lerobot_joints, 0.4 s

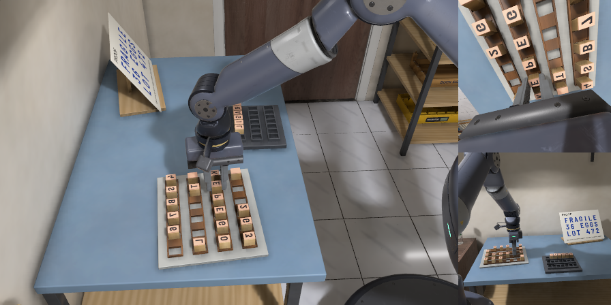R joints -4 65 62 0 54 70, 625 42 36, -1 0 -100, 91 42 -1, 21. Torso joints 549. Camera 406 643 698, 22 -71 -67, -96 -29 -1
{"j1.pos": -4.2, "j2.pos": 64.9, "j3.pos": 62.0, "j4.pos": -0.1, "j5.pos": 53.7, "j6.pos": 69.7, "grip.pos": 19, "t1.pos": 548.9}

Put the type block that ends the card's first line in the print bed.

{"j1.pos": -3.3, "j2.pos": 61.5, "j3.pos": 62.7, "j4.pos": -0.1, "j5.pos": 56.4, "j6.pos": 68.8, "grip.pos": 10, "t1.pos": 548.9}
